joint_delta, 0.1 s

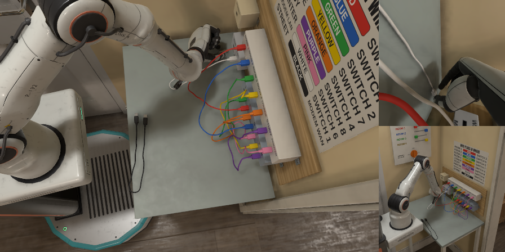R joints -18 50 106 -33 -46 -34, 705 307 34, 77 8 -63, -12 99 -3, 8, tips 22 45 177, 22 87 178, 9 62 106, -14 57 93, -30 55 84. Torso joints 556. Camera 451 -270 920, 7 32 -95, 97 -24 -1

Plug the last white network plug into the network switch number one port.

R502504498500495501501t500500500i500500500m500500500r500500500l500500500
